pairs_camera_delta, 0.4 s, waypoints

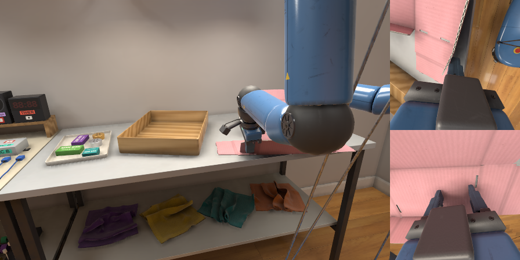R 400 46 915, 1 88 47, 99 -7 12, 63. L 196 67 818, 15 71 68, 10 68 -73, 0. Base. Camera 1121, -3 -94 -34

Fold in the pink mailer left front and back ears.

R: position x=+3 y=+11 z=+1 rotation rx=-0.5 ry=-0.4 rz=+0.1 grip=+1 | L: position x=+35 y=-26 z=+25 rotation rx=-18.0 ry=+0.8 rz=-1.0 grip=+1 | base forward=+0 left=-1 turn_left=+0.0
